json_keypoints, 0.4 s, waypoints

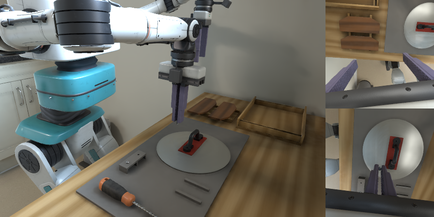R 438 -36 128, -1 -1 -100, 98 -21 -1, 8. L 431 256 275, 0 0 -100, 0 -100 0, 128. Base. Camera 600 -634 416, -31 87 -39, 94 35 3
{"right": {"points": [439.8, -35.6, 248.4, 424.8, -33.5, 128.5, 452.2, -39.4, 128.3]}, "left": {"points": [431.0, 256.3, 395.4, 431.0, 182.4, 275.3, 431.0, 330.4, 275.5]}, "base": [0.0, 0.0, 0.000]}

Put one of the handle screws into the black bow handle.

{"right": {"points": [493.0, 24.0, 234.2, 483.4, 25.8, 114.2, 503.0, 21.6, 114.2]}, "left": {"points": [431.0, 256.6, 395.2, 431.0, 182.6, 275.3, 431.0, 330.6, 275.2]}, "base": [-0.1, 0.0, 0.000]}
